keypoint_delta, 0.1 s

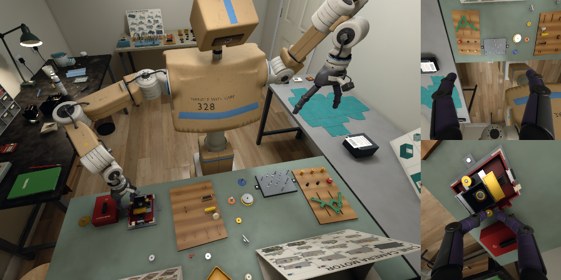R -357 802 415, 0 100 0, -38 0 -92, 15, tips 0 -15 145, 0 16 147. L 358 410 556, 0 100 0, -98 0 -20, 126, tips 0 75 146, 0 -74 147. Base. Camera 888, -1 71 70, 100 1 0

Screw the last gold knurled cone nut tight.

R502491502502499509497500490t500491504i500500500 L500500500501500500501500500 B500500500
